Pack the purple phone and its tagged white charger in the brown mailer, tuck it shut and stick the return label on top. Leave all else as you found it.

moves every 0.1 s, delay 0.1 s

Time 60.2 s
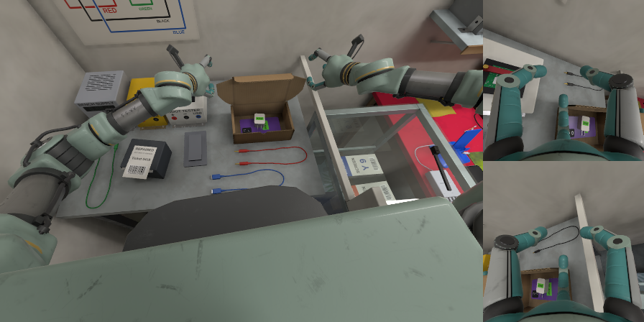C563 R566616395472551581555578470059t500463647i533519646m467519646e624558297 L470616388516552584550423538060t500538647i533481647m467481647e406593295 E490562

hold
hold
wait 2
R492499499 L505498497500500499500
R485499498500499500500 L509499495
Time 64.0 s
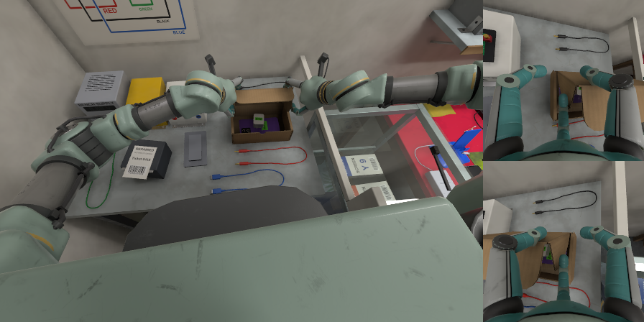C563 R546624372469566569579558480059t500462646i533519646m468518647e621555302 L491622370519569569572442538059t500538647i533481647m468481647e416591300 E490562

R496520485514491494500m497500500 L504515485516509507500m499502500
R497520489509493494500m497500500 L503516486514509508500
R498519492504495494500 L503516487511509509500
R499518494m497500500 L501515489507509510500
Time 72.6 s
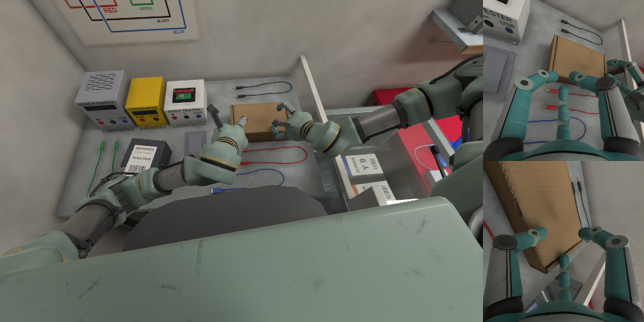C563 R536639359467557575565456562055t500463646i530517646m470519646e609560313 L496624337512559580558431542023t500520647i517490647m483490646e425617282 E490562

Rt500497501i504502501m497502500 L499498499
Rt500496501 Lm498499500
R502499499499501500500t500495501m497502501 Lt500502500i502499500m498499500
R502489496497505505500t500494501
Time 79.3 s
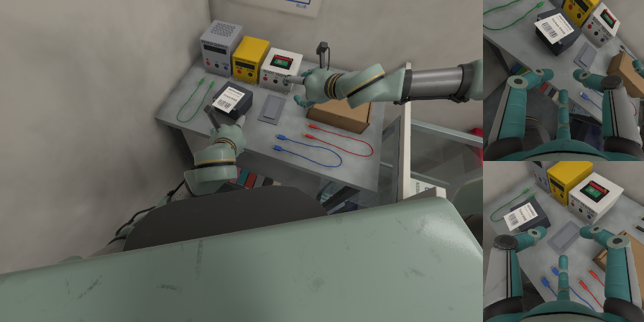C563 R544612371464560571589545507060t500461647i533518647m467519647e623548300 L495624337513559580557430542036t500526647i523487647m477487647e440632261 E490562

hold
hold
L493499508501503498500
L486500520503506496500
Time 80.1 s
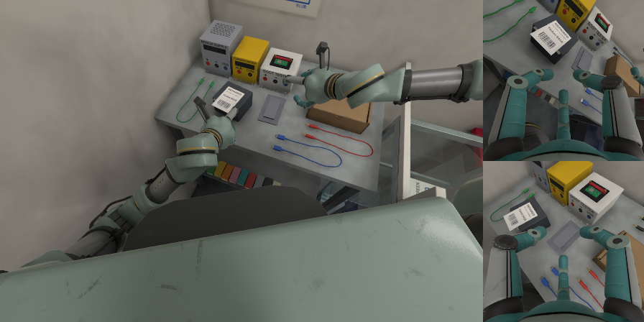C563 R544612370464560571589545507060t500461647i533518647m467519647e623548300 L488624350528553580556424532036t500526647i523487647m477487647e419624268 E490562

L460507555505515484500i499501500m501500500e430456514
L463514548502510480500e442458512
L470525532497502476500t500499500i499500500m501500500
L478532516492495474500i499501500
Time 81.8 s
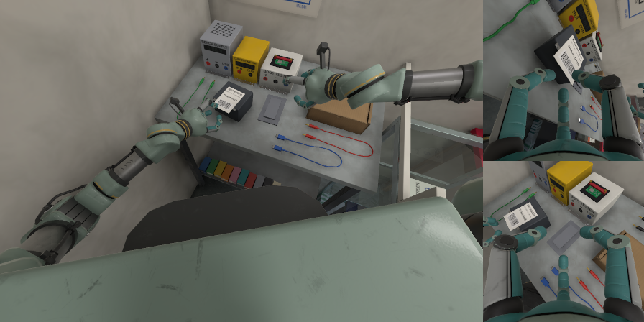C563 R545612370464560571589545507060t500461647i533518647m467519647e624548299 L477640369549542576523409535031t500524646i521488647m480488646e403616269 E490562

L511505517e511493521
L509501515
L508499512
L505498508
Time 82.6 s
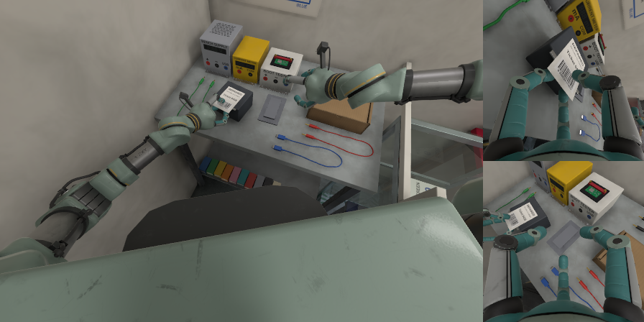C563 R545612370464560571589545507060t500461647i533518647m467519647e624548299 L482643376549542576523409535031t500524646i521488647m480488646e408614277 E490562

Lt500495500m504502500
Lt500495500i495503500m504502500
Lt500495500i495503500m504502500
Lt500495500i495503500m504503500
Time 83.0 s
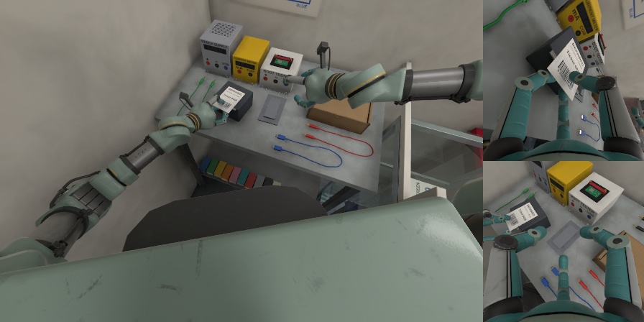C563 R545612370464560571589545507060t500461647i533518647m467519647e624548299 L482643377549542576523409535020t500518646i516491647m484490646e409614277 E490562

Lt500495500i495503500m504503500
Lt500495500i495503500m504503500
Lt500495500i495503499m504502500
Lt500495500i495503499m505502500
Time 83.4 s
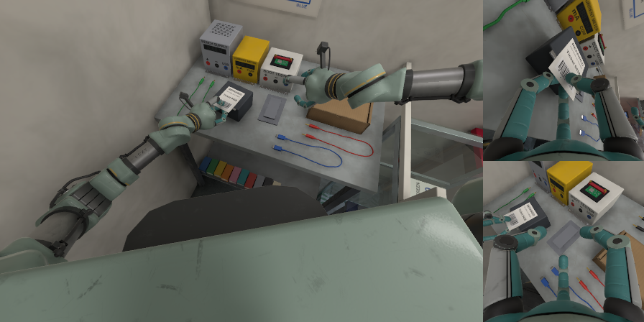C563 R545612370464560571589545507060t500461647i533518647m467519647e624548299 L482643377549542576523409535008t500512647i510494647m488494647e409614277 E490562

Lt500501500i495503499m505502500
Lt500501500m505503500
Lt500497499i498502499m502502499
Lt500493497i494504496m505503496
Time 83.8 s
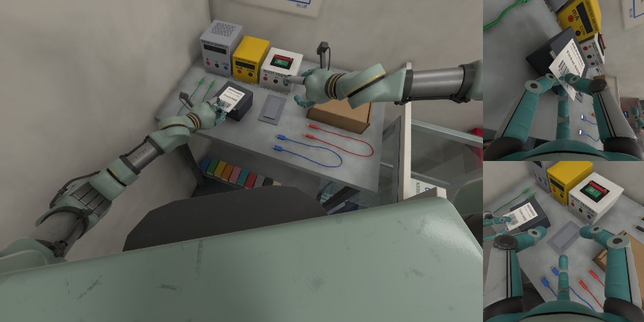C563 R545612370464560571589545507060t500461647i533518647m467519647e624548299 L482643377549542576523409535002t500511647i507496647m493495648e409614277 E490562

Lt500493497m505503496
hold
hold
L496496493
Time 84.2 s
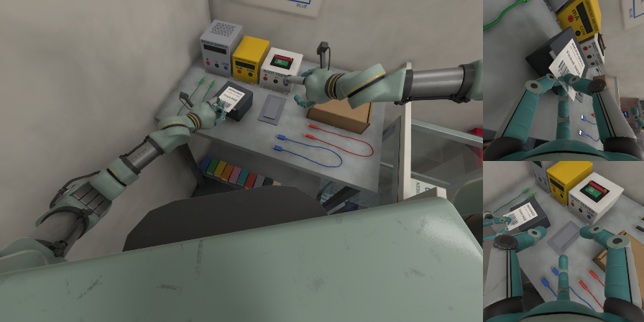C563 R545612370464560571589545507060t500461647i533518647m467519647e624548299 L482643377549542576523409535001t500510647i506496647m493496647e409614277 E490562

L493492488
L490483484
L488474483
L491464486
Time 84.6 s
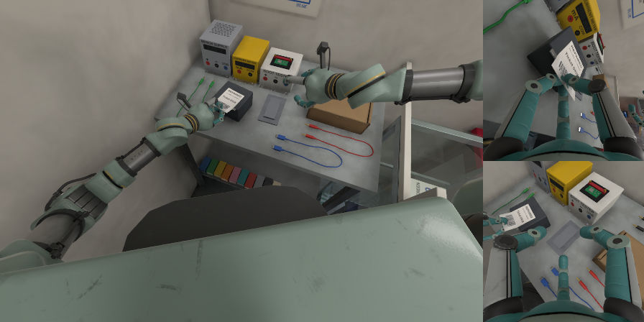C563 R544612370464560571589545507060t500461647i533518647m467519647e624548299 L480639373549542576523409535000t500509647i506497647m493496646e405614274 E490562

L494458490
L499453497e491484511
L502453503e495482517
L504459506e499484517
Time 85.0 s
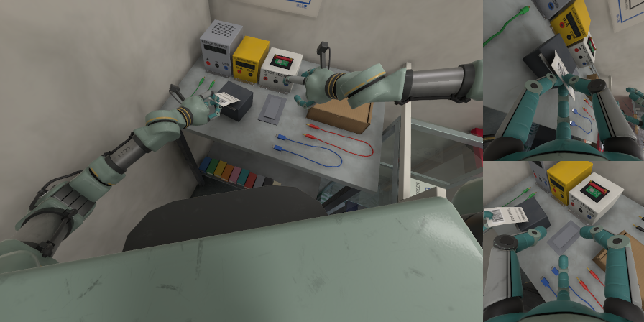C563 R545612370464560571589545507060t500461647i533518647m467519647e624548299 L479629372549542576523409535000t500509647i506496647m493496646e402611275 E490562

L504469505
L502481502
hold
hold
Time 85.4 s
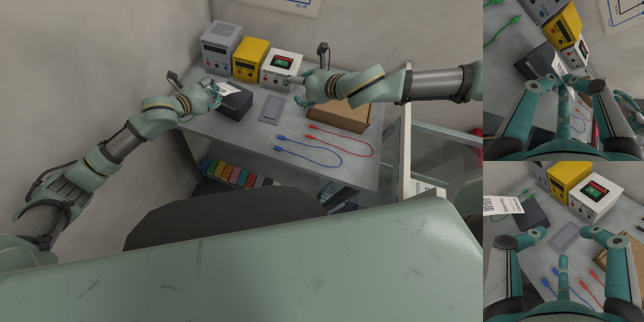C563 R545612370464560571589545507060t500461647i533518647m467519647e624548299 L480620373549542576523409535000t500509647i506496647m493496646e401607279 E490562

hold
hold
B500500499
B502500493
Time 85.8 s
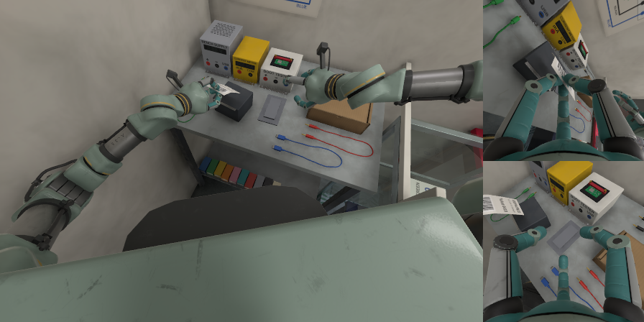C563 R545612370464560571589545507060t500461647i533518647m467519647e624548299 L480619373549542576523409535000t500509647i506496647m493496646e401607280 E490562

B505500481
B508499466
B511499452
B515498440
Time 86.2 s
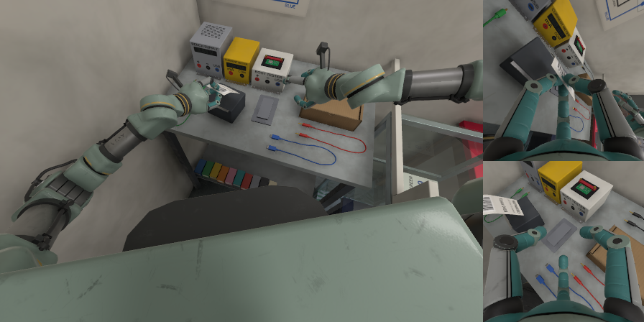C563 R545612371464560571589545507060t500461647i533518647m467519647e623548301 L480619374549542576523409535000t500509647i506496647m493496646e401607278 E490562

B517498430
B519497423
B519498419
B520498418
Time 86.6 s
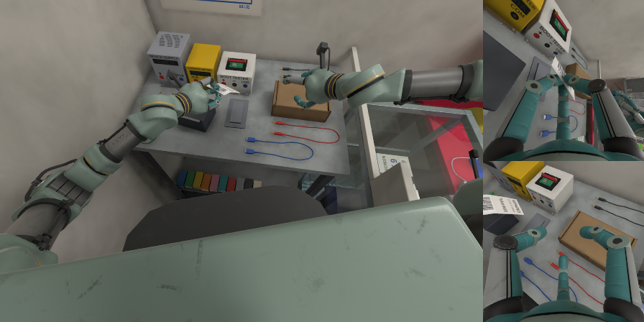C563 R545612370464560571589545507060t500461647i533518647m467519647e622548302 L480620373549542576523409535000t500509647i506497647m493496646e400607276 E490562

L500498498 B519498420
B519497424
B517498432
B514498442
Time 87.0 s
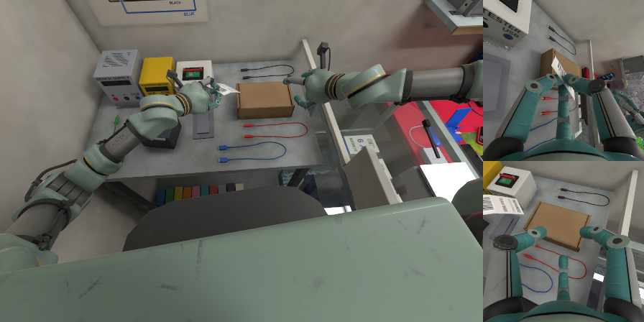C563 R545612370464560571589545507060t500461647i533518647m467519647e622548301 L480619373549542576523409535000t500509647i506497647m493496646e400607276 E490562

B511499454
B508499467
B504500482
hold
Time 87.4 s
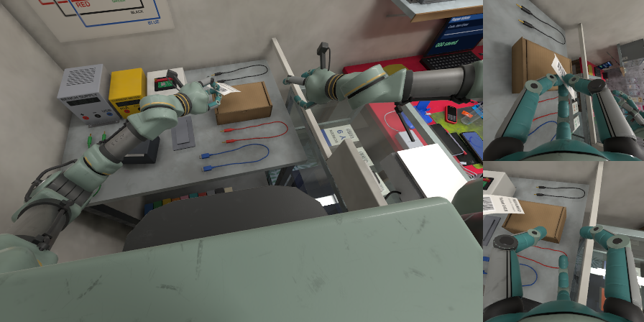C563 R545612370463560571589546507060t500461647i533518647m467519647e623548299 L480619373549542576523409535000t500509647i506497647m493496646e400607278 E490562

hold
hold
hold
hold
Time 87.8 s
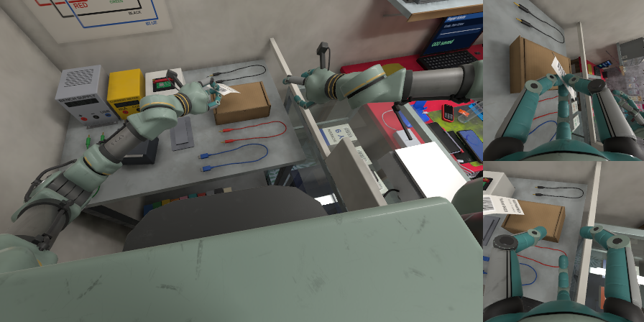C563 R545612370464560571589545507060t500461647i533518647m467519647e624548299 L480619373549542576523409535000t500509647i506497647m493496646e401607280 E490562

R494499507500499500500t500499500i501501500 L507501504500493500500
R488498514500498500500t500498500i503502500m498501500 L514502507500485500500
R480498525500496500500 L521503510500478500500
R475498533500495500500t500497500i503502500m497502500 L523503513500474500500
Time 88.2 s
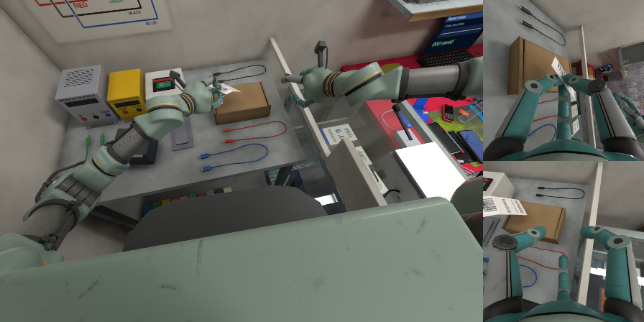C563 R543612373463560570589546508063t500460647i534519647m466519647e623548301 L482620375543542580520409537000t500509647i506497647m493496646e405609280 E490562

R470498539500494500500t500497500m497502500 L524503514500473500500
R467498542500494500500t500496500i503502500m497502500 L525503514500472500500
R467498542501494500500m497502500 L525504514500472500500
R468498541501495500500t500497500i503502500m497502500 L525503514501472500500
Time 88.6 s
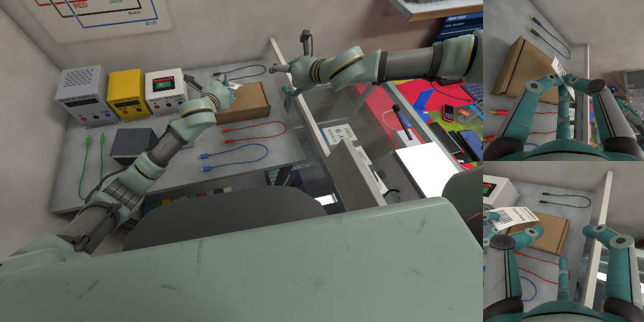C563 R534612384459561568588546513070t500457647i537521646m463521647e614546309 L489622380521543588510410541000t500509647i506497647m493496646e426618281 E490562

R472498536501495500500m498501500 L525503514501472500500
R476497530500496500500 L525503513501473500500
R484498520 L519501509500480500500e553488510
R490497510 L512500504e523486514
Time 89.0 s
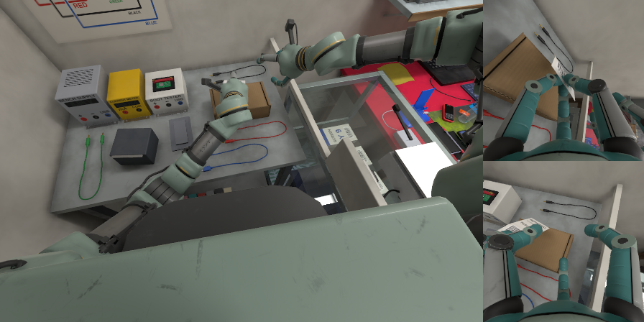C563 R526612395455560566587546518075t500454647i539523646m461523647e603544318 L496623384495542590498409542000t500509647i506497647m493496646e450620281 E490562

Le496485518
Le483484521
R497498501 L501499500500497500500e490483520
R495499503501499500500 L504500503500493500500e505483518
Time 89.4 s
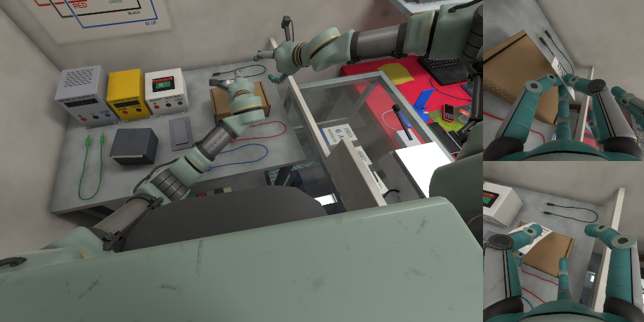C563 R524612397455560565587546518075t500454647i539523646m461523647e600543320 L498623385489542590495409542000t500509647i506497647m493496646e454616285 E490562

R496499504 L506500503500493500500e514486513
L506499502e513490508
L502499500500497500500e507494504
R498498499500500500500 L500498499
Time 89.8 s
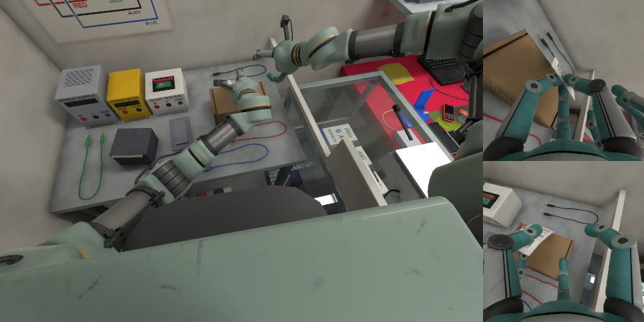C563 R524612399454560565587546519075t500454647i539523646m461523647e599543320 L499624386483542589492409542000t500509647i506497647m493496646e456612289 E490562

hold
hold
L500507498
R498500499 L502515498
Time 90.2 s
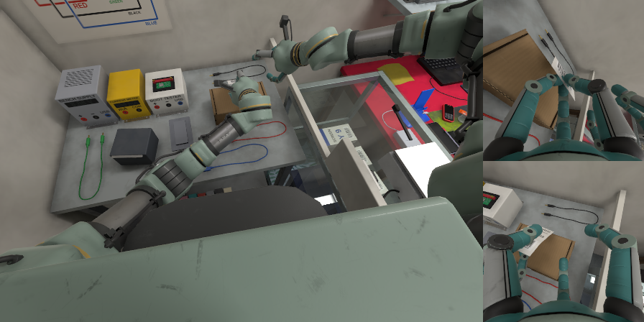C563 R523612399454560565587546519075t500454647i539523646m461523647e599543321 L499624386482542589492409541000t500509647i506497647m493496646e456612289 E490562

R489504501499498499500 L503522496
R478510503498497499500 L503524495
R462517506497494498500 L502523493
R449523508497493497500 L500522492
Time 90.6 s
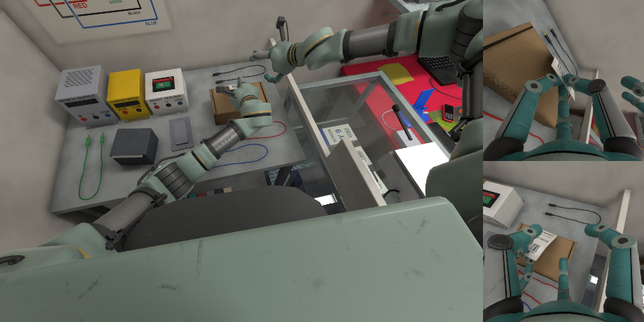C563 R520614400453561564587546520075t500454647i539523646m461523647e596543322 L500630386482542589492409541000t500509647i506497647m493496646e456613288 E490562

R442527509497492497500 L500520491
R440529508497492497500 L500518490
R447529504498494498500 L501515491
R457529500 L501512492
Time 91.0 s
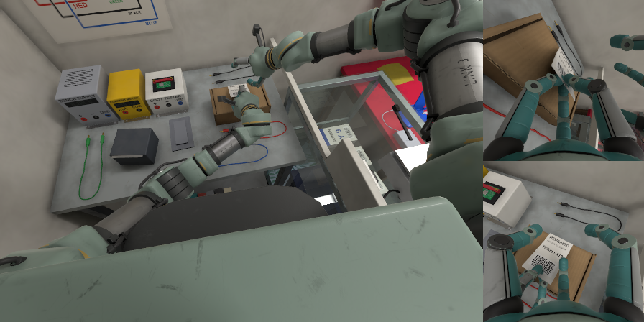C563 R504623403450565557586544526075t500454647i539523646m461523647e580544329 L501637383482542589492409541000t500509647i506497647m493496646e457615286 E490562

R472526498 L501508494
R485524497
R494520498500500500500 L501501497
R497516498 Lt500496498i496502498m504502498
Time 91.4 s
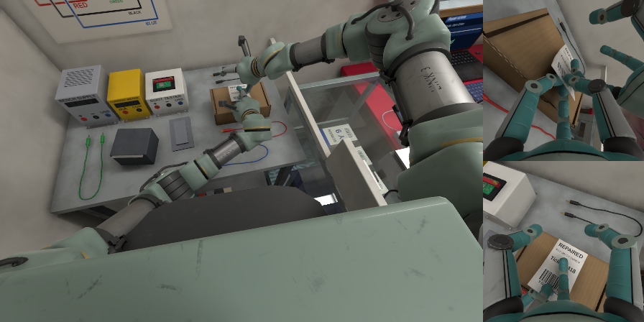C563 R495631403449565556586544527075t500454647i539523646m461523647e569551332 L501640382482542589492409541000t500509647i506497647m493496646e457616285 E490562

R499511498 Lt500499499i499501499m501501499
Lt500501500i501500500m499500500
Rm498501500 Lt500502500i502499500m498499500
Lt500503500i503499500m497499500
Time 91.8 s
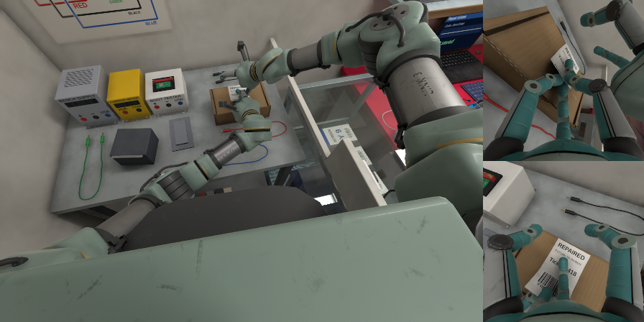C563 R495635403449566556586544527074t500454647i539523646m462521646e568554332 L501640382482542589492409542003t500511647i507495647m492495647e457616285 E490562

Rm497502500 Lt500504500i504499500m496499500
Rm497503500 Lt500505500i507497500m494498500
Lt500503500i507497500
Rm496503501
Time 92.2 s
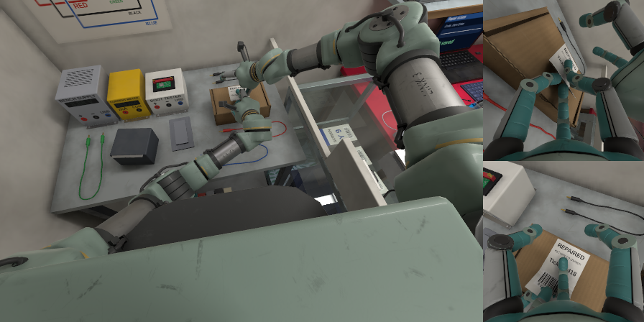C563 R495635403449566556586544527074t500454647i539523646m462521646e568554332 L501640382482542589492409541014t500516647i513492647m487493646e457616285 E490562

Rm496504501 Li502499500m499499500
Rm495504501 L499499498
L500499493i499501500
Rm495504501 L501498486
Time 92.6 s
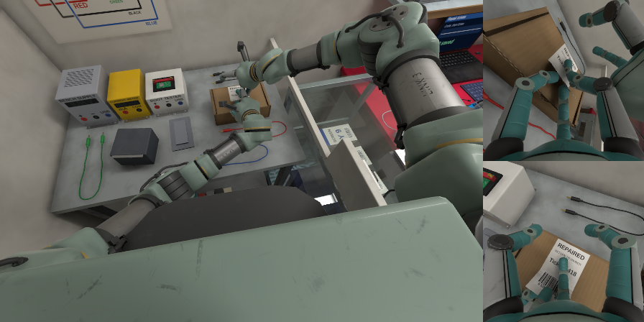C563 R495635403449566556586544527074t500454647i539523646m462522646e568555332 L502640382482542589492409541017t500516647i515491647m486492647e457616285 E490562

Rm494504501 L501496478
Rm494505501 L500494473
L498494474
Rm494505501 L497494478
